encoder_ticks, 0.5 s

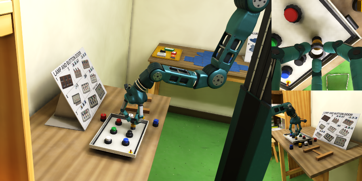R joints 1 9 92 -9 -62 -167, 498 -23 80, 0 0 -100, -97 23 0, 26, tips 0 -21 152, 19 11 152, -19 11 152. Torso joints 843. Base. Camera 773 982 696, -24 -88 -42, -97 22 9
2061,2148,3095,1949,1343,152,26,0,-21,152,19,11,152,-19,11,152,843,0,0,2048

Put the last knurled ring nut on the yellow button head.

2063,2145,3067,1948,1375,156,11,0,-13,149,10,4,148,-10,4,147,843,0,0,2048
